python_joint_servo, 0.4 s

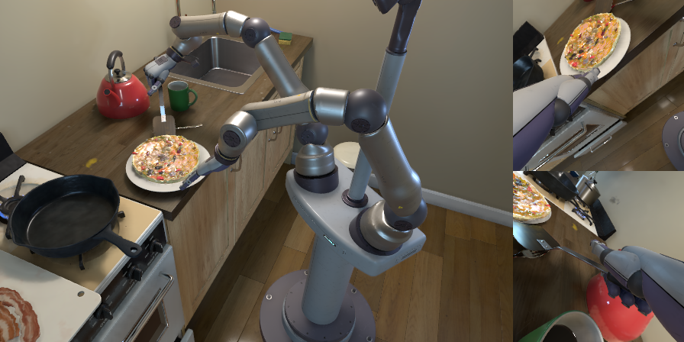R joints 52 19 68 37 52 -86, 413 -678 83, 24 -12 -96, 96 16 22, 0, tips 71 106 87, 22 30 70, 6 26 64, -11 23 54. L joints -47 37 95 -15 41 -2, 421 -105 58, -13 22 -97, -52 82 25, 34, tips 61 -114 82, 33 -159 106, 5 -170 111, -22 -160 106. Camera 778 627 840, -41 -64 -65, -86 51 4
right.servo_j([0.912, 0.337, 1.191, 0.648, 0.900, -1.500])
right.gripper.move(0.000)
right.move_thumb(0.071, 0.106, 0.087)
right.move_index(0.022, 0.030, 0.070)
right.move_middle(0.006, 0.026, 0.064)
right.move_ring(-0.011, 0.023, 0.054)
left.servo_j([-0.822, 0.644, 1.665, -0.257, 0.715, -0.042])
left.gripper.move(0.034)
left.move_thumb(0.061, -0.114, 0.082)
left.move_index(0.033, -0.159, 0.106)
left.move_middle(0.005, -0.170, 0.111)
left.move_ring(-0.022, -0.160, 0.106)

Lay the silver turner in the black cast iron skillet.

right.servo_j([0.896, 0.323, 1.226, 0.648, 0.877, -1.498])
right.move_index(0.022, 0.031, 0.067)
right.move_middle(0.005, 0.028, 0.061)
right.move_ring(-0.011, 0.025, 0.052)
left.servo_j([-0.815, 0.648, 1.685, -0.264, 0.690, -0.039])
left.move_thumb(0.061, -0.115, 0.082)
left.move_index(0.033, -0.159, 0.105)
